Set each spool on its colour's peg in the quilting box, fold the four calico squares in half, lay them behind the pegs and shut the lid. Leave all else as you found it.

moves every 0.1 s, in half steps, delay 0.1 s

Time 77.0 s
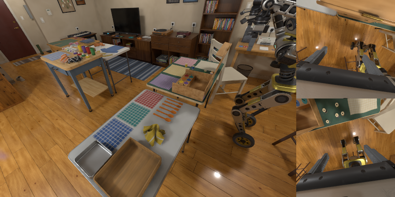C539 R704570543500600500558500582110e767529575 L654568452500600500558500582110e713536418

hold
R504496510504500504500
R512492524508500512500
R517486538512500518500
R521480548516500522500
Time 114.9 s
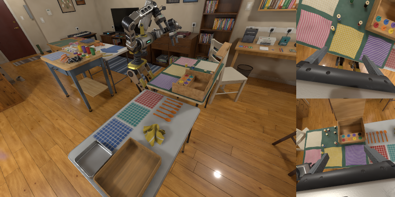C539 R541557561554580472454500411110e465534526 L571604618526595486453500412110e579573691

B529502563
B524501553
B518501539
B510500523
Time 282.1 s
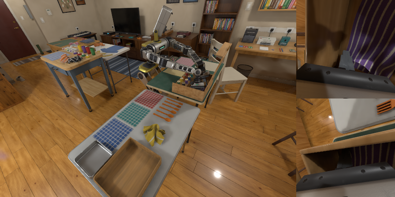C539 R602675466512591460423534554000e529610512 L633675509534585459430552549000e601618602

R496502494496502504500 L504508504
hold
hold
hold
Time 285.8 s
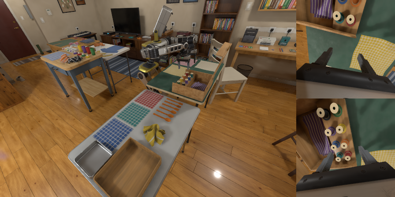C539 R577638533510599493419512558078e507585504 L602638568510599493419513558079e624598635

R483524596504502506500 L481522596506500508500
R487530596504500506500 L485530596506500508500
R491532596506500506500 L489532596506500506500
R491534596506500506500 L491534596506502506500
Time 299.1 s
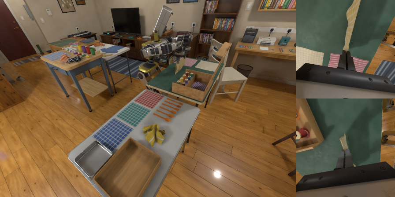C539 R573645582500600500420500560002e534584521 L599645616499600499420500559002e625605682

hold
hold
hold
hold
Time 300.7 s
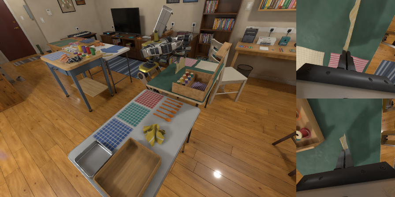C539 R573645582500600500420500560002e534584521 L599645616499600500420500559002e625605682

hold
hold
hold
R502482494 L504482494e502488494
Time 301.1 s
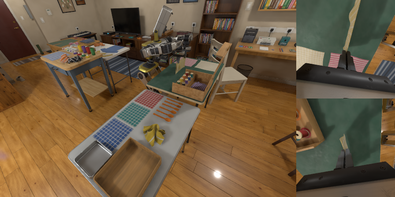C539 R573645582500600500420500560002e534584521 L599645616499600500420500559002e625605682

R506462488498500498500 L506462488498500500500e502480488
R508448484 L508448484498500498500e504474486
R508444482498500498500 L510444484498500498500
R508440480498500498500 L510440482498500498500
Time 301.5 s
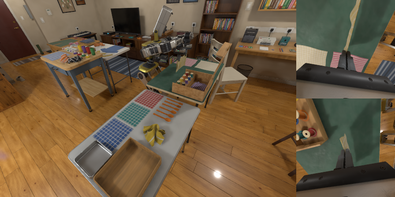C539 R575636579501600500420501560002e532581521 L600636614500600498420501559002e625601680

R508442478496500498500 L508442480498500498500e500464476
R508444472496500498500 L508444474496500496500e498456478
R509448466496500496500 L511450466496500496500e496454472
R509458452496500494500 L509458454496500496500e497454466
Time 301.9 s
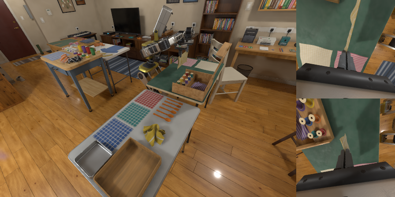C539 R577624574503600498420504560002e529576521 L602624609502600496420504559002e626594675

R507468442496500494500 L509470444494500496500e497462458
R505480434496500494500 L507482436494500496500e501478450
R505492432494500494500 L505492432494500494500
R503498430494500496500 L505498430492500494500
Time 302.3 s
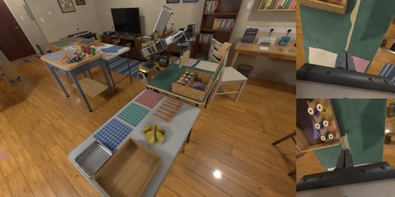C539 R578618562508600495420509559002e522574517 L604618596504600492420508559002e625586666

R503500430494498496500 L505500432492500494500
R503500430494498494500e464506477 L503502432494500496500
R503500428494500494500 L503502430494500496500
R503500428496500494500 L505502430492498494500
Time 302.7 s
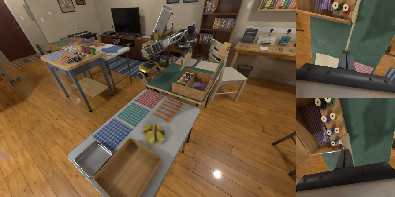C539 R579618547512599492420515558002e515576511 L604618582508599488420514559002e625584654

R503500430496500494500 L505502430492498494500
R503500430494500494500 L505502430494500496500
R503500430494500494500 L505502430494500496500
R505500430494500494500 L505502430492500494500
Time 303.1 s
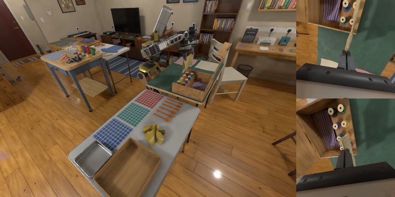C539 R580618532517598489421520557002e508579507 L605618567511598483421519558002e623584643

R503500430494500494500 L503502430492500494500e481492452
R503500430496500494500 L503502430494500494500
R503498430496500494500 L505502430494500494500
R507498430494500494500 L507502430492500496500
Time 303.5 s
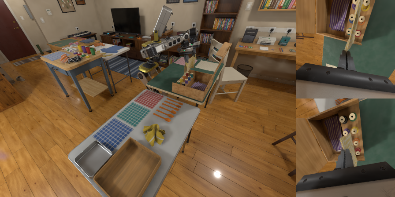C539 R580618517521597486421525557002e503582504 L605618552515597479421524557002e619582632

R511500430494500494500 L511502432492500496500
R515502434494500494500 L517502434492500494500
R519502438494500494500 L523504438492500494500
R527502442492500492500 L529506442490500492500
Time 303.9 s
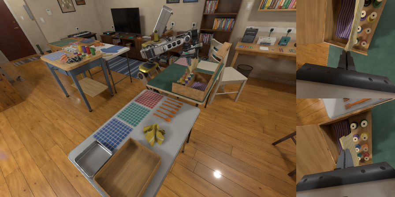C539 R583618503525595483422530555002e501584503 L608618538518595474422530555002e614583622

R533504447492500490500e506504500 L535506447488502490500
R537504449492500488500e508500502 L539506449488502490500
R539504453490500488500e514504502 L543506451488502490500
R541504453490500488500 L545508453488502490500
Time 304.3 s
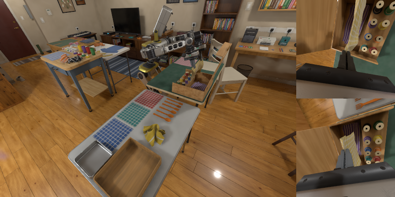C539 R590618492532592478425539554002e502585503 L615618527523592467425538554002e610584615

R543504455492500488500 L545508455488500490500
R543504457492500488500 L545508457490500490500
R541506457490500490500 L545510459490502490500
R537514463492500490500 L541516463490502492500
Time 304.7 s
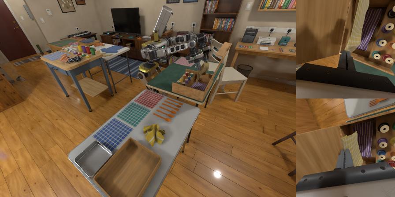C539 R599619482539588473428548551002e507588504 L623620517529587460428547551002e607587610

R532520469494500490500 L534522469490500492500
R526526476494500492500 L526528476494500494500
R520530482 L522534484496500494500
R514536488 L518540488
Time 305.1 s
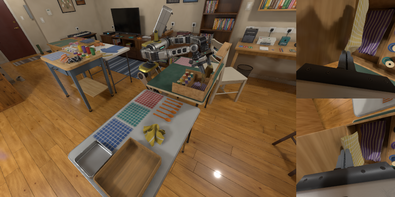C539 R605624476544584469431554548002e510591504 L630624511532584456431553549002e605591606

R510538492498500498500 L514540492498500496500
R510538494498500496500 L512540494
R510536494498502496500 L514538494498500498500
R510534494 L514538494498500498500
